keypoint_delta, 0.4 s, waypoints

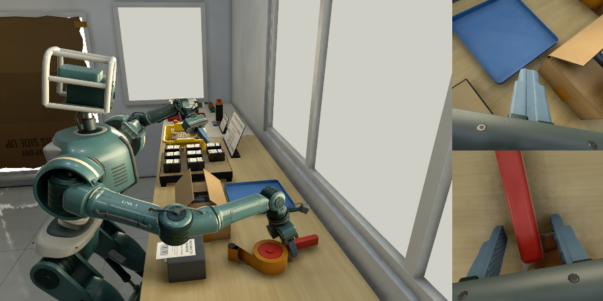R 202 666 830, 33 94 10, 32 0 -95, 52. L -86 451 1279, 58 65 -49, -65 1 -76, 0. Base. Camera 690, 0 36 93, 100 1 0

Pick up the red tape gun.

R500503500513500462488500538 L500500500 B500500500
